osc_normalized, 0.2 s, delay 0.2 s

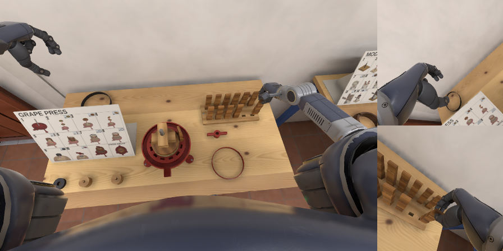R 509 -405 170, 0 0 -100, 100 0 0, 5, tips 15 36 124, 24 56 125, 6 56 125, -10 41 58, -21 41 53. L 471 338 516, 17 -4 -98, -96 21 -17, 52, tips 15 -13 124, 24 -80 126, 6 -80 125, -10 -40 66, -21 -39 60. Base. Head -5 65. Camera 94 -6 844, 42 -4 -91, -9 -100 0

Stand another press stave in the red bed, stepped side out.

[-0.009, 0.041, 0.266, -0.004, -0.004, 0.054, 1.00, 0.000, 0.000, 0.000, 0.000, 0.000, 0.000, 0.000, 0.000, 0.000, 0.000, 0.000, 0.000, 0.000, 0.000, 0.000, 0.000, 0.000, 0.000, 0.000, 0.000, 0.000, -0.09, 0.000, 0.000, 0.000, 0.000, 0.000, 0.000, 0.000, 0.000, 0.000, 0.000, 0.000, 0.000, 0.000, 0.000, 0.000, 0.000, 0.000, 0.000, 0.000, 0.000]
